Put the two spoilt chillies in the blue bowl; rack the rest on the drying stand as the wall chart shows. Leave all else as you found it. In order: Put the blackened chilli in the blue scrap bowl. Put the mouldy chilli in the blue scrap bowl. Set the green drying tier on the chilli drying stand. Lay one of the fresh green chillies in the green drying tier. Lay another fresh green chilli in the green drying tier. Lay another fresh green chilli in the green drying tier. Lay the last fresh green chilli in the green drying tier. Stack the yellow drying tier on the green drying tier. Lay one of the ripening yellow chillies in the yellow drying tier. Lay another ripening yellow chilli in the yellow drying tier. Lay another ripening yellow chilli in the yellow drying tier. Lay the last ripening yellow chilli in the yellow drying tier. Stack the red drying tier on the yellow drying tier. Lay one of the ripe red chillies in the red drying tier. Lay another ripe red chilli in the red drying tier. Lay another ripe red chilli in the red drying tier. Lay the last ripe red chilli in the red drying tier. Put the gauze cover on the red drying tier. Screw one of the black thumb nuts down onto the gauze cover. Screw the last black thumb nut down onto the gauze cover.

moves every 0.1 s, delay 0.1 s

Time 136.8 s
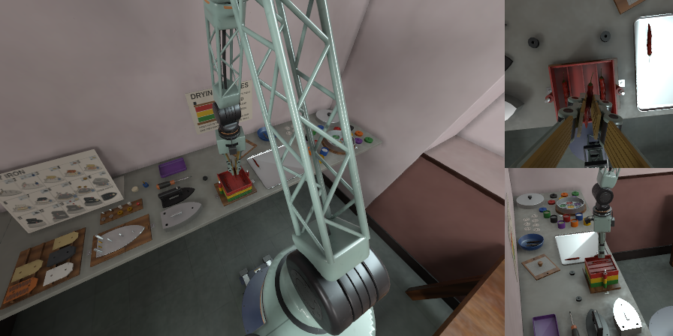C549 R474669392501600500596499529011e491473356 E472549

R494530497500493501500
R499521499
R500511500
R501503499
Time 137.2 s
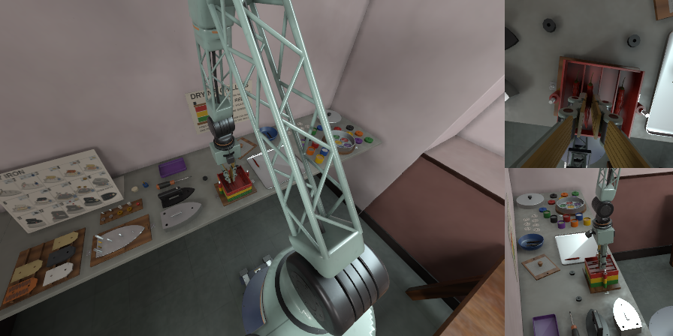C549 R469681390501600500589499546011e483482363 E472549

hold
hold
R500500500
R500500500500500500506
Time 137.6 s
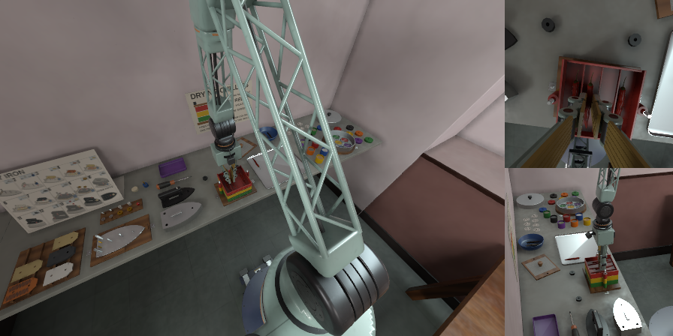C549 R469682390500600500589500546011e483483364 E472549

hold
hold
hold
hold
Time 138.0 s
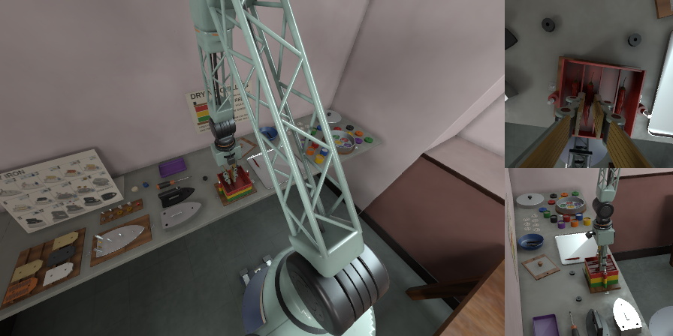C549 R469682390500600500589500546017e483483364 E472549

hold
R500489500
R501477501500501500500
R505470506500503500500
R509472514500508500511
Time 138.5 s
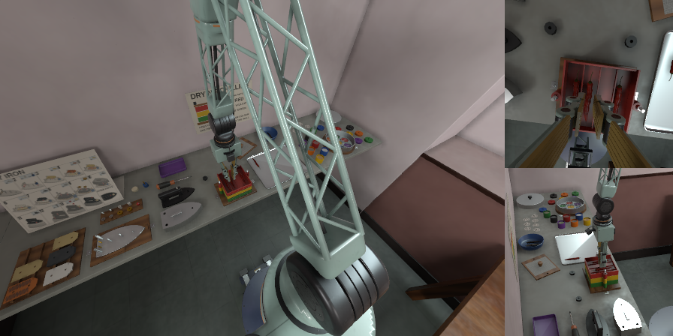C549 R469675391500600500589500545017e485479361 E472549

R517483524500522500500
R523496531499535500500
R522505532499542500500
R519506527500544499500
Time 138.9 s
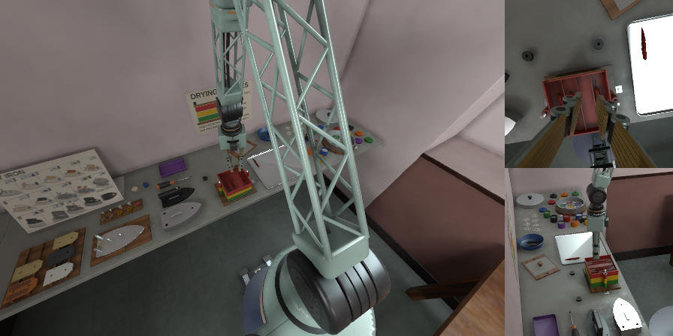C549 R476669400500600500599500516028e495475360 E472549

R517505523501545499500
R517506523501545499500
R517506522501544499500
R516505522501544499500
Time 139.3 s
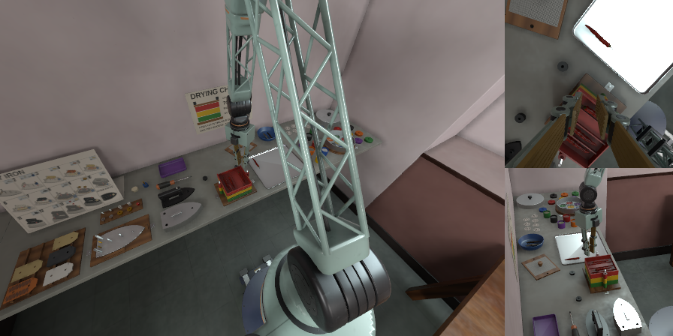C549 R485672412499600498581500442028e501479367 E472549

R516505522501544499500
R516506523501544499500
R516506522501544499500
R516507522501543499500
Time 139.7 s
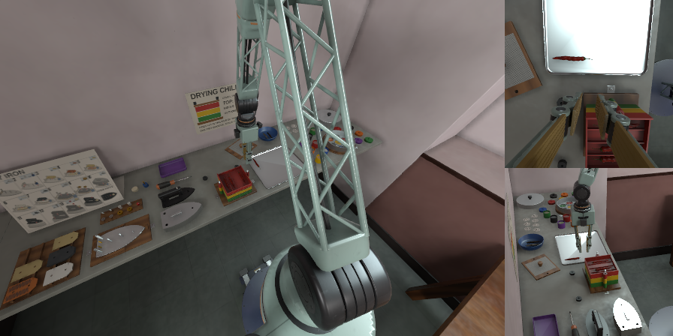C549 R492674422499600499526499403028e506483373 E472549

R515509520501542499500
R514510520501542499500
R514513520501542499500
R514515520502542499500
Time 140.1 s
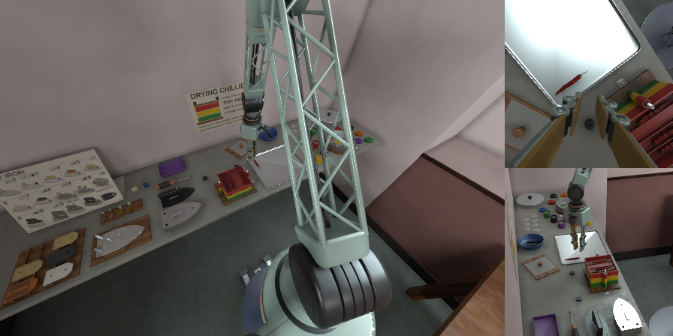C549 R499678431500600498462498408028e511488380 E472549

R514522519502541499500
R514531519501540499500
R511534515501530500500
R505530508501516500500
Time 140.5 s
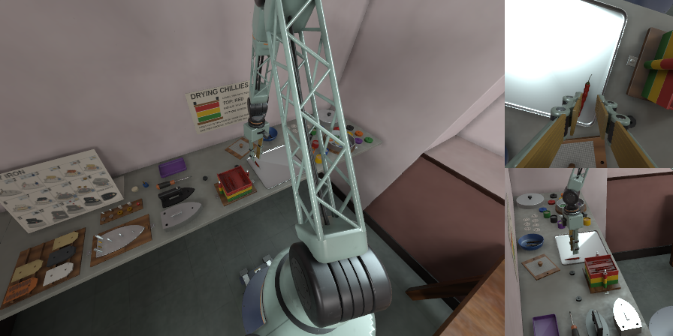C549 R505690439500600498415499447028e514497389 E472549

R501517501502506499500
R500507501
hold
hold
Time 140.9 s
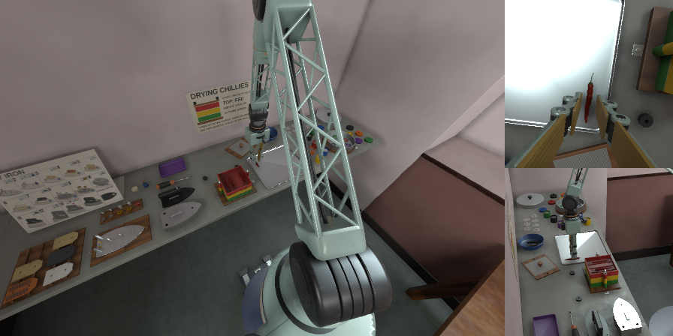C549 R506696441500600499411500455028e514504394 E472549

R500507500
R500513500
R500515501
R499511500
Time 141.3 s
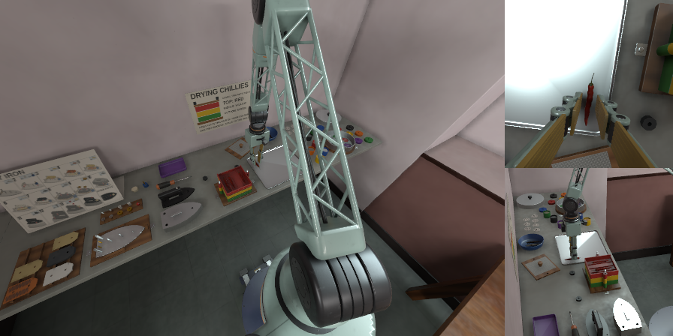C549 R506700441500600500411500455028e514506395 E472549

R500506500
R500502500
hold
R500500500500500500482
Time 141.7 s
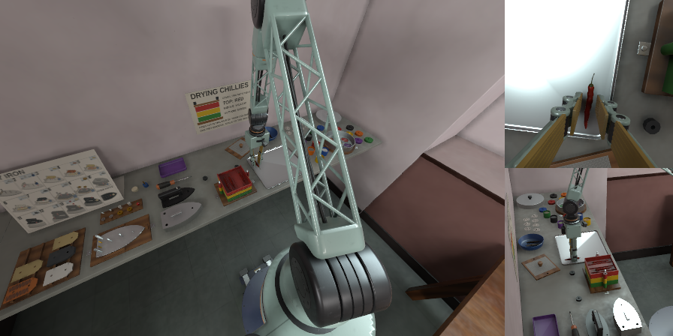C549 R506702441500600500411500455028e513508397 E472549

R500500500
hold
hold
hold
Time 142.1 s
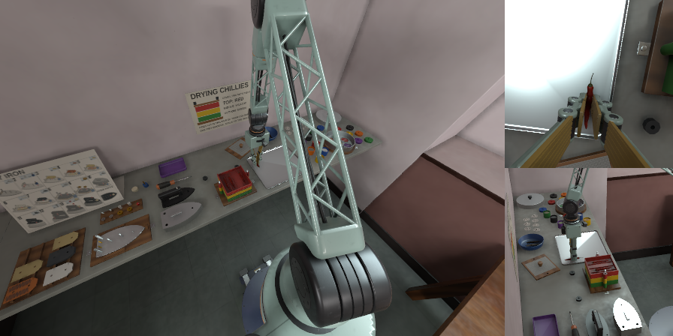C549 R506702441500600500411500455012e514508397 E472549

R500500500500500500497
hold
hold
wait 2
R500489500
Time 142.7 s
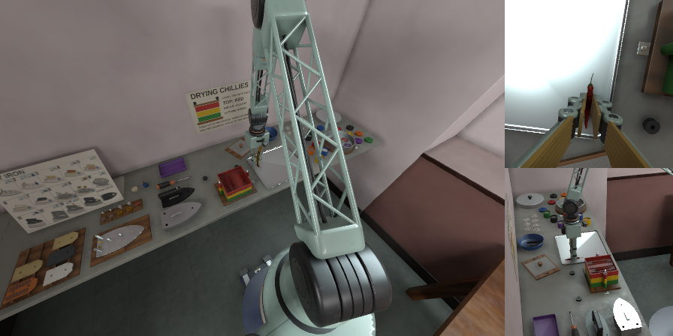C549 R506702441500600500411500455011e513508397 E472549

R499477499500498500500
R496464493500487500500
R492459488500475500500
R490464484499466500500
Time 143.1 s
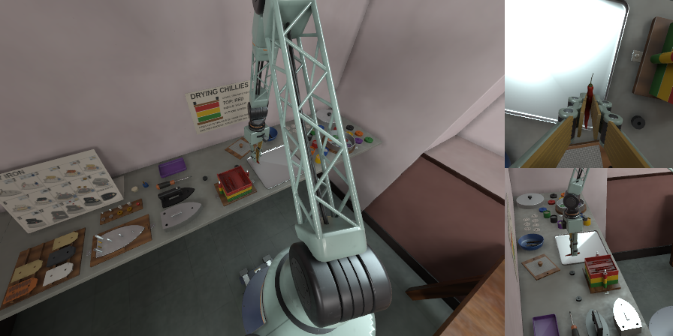C549 R504691439500600501418500443011e514501391 E472549

R490474483499461500500
R490482483499459500500
R490484482498459500500
R489486482498458500500
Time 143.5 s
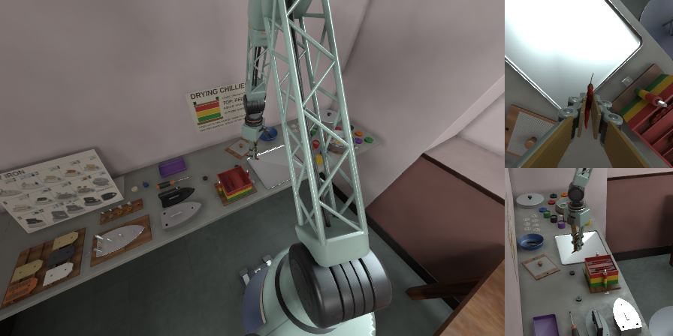C549 R500679431500600501464501407011e512489381 E472549

R488488481499458500500
R488488480499457500500
R487489480499457500500
R487491479499457500500
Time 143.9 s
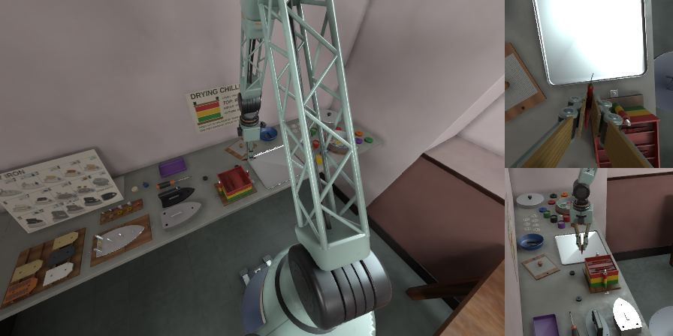C549 R494673423500600501529501404011e508483374 E472549

R487491479499457500500
R487491479499457500500
R487492479498457500500
R487492478498457500500
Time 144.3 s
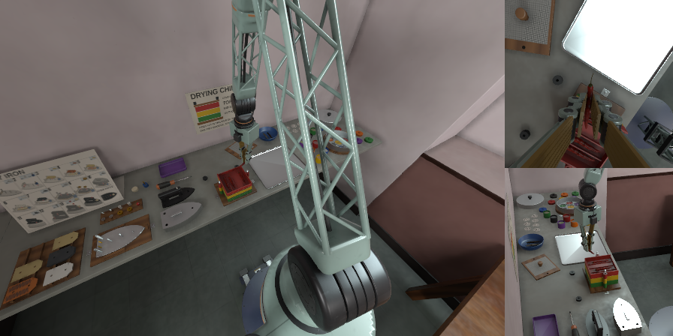C549 R489670413500600501582500443011e504478367 E472549

R487493478499458500500
R486496477499457501500
R485498476499457501500
R485508474499462500500
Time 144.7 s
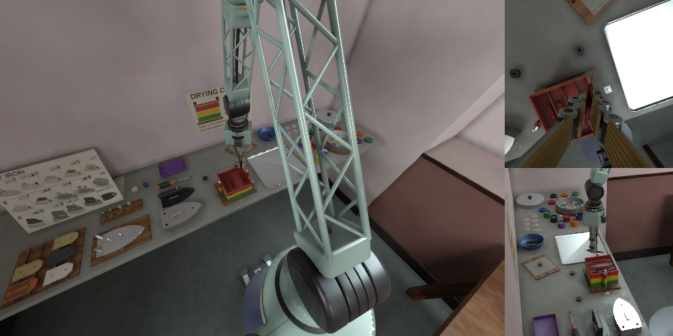C549 R483667405500600501600500498011e500474361 E472549

R484520473499468500500
R488530481499480500500
R496532492499492500500
R500524498
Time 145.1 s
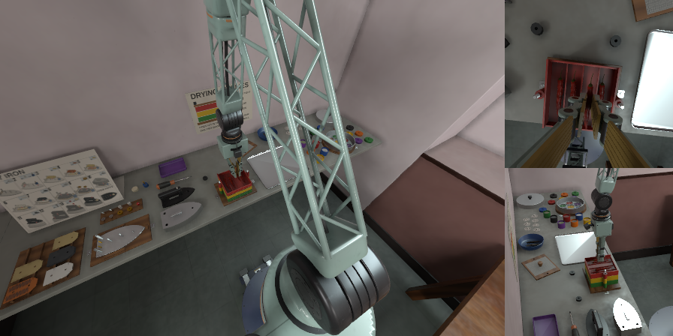C549 R477676394501600501589499545011e492477362 E472549

R500514500499500501500
R500504500
hold
hold
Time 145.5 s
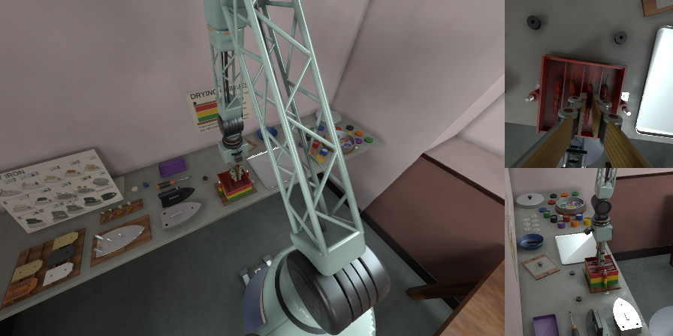C549 R477682394500600500589500546011e489483367 E472549

R500500500500500500507
hold
hold
hold
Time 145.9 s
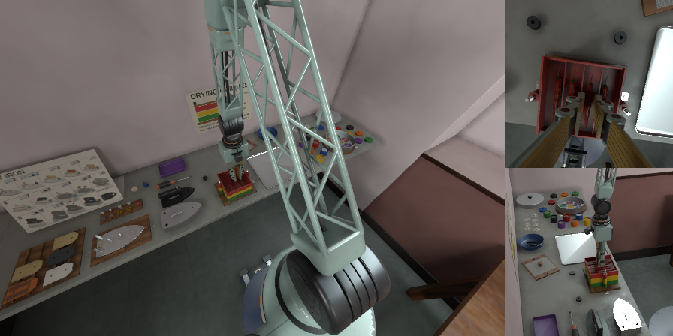C549 R477682394500600500589500546018e490483367 E472549

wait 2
R500489500
R500478501
R500471506
R500473514500500500524
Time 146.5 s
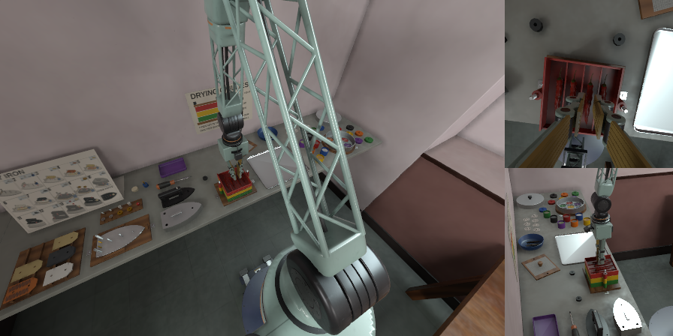C549 R477677394500600500589500546018e491479364 E472549

R501486530499498500500
R501500544499497500500
R501511552500495500500
R501514552501493500500
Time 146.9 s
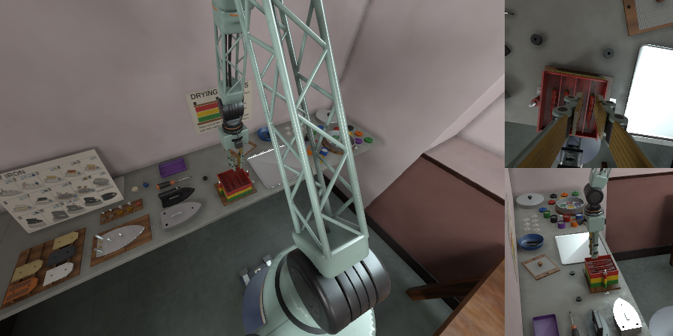C549 R477670406500600499588500548031e496478363 E472549

R501515552501492500500
R501516554501491500500
R502515553502491500500
R502515553503492500500
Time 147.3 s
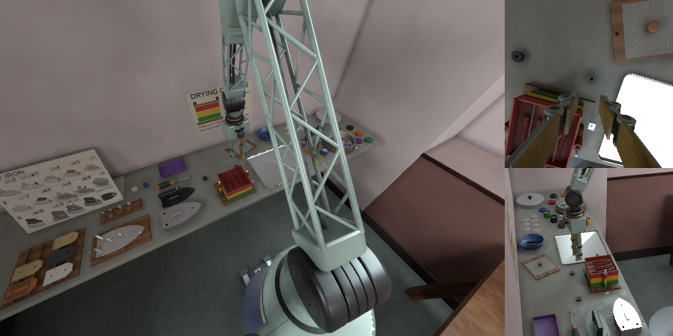C549 R477676429500600498581501559042e497489377 E472549

R501516553503492500500
R501516553502491500500
R501515553503492500500
R501515553503493501500
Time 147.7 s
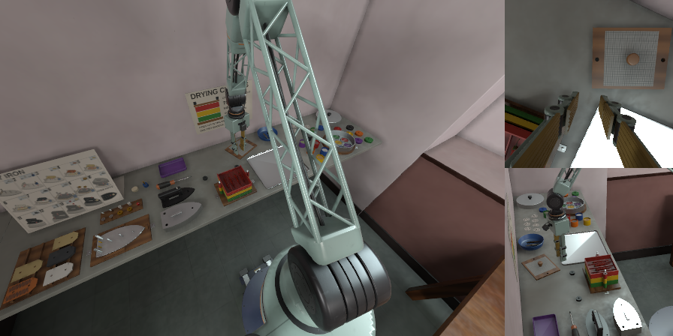C549 R478683452501600497573502569042e499502389 E472549

R502515552503494501500
R502515550503495500500
R500513540503497500500
R500509528
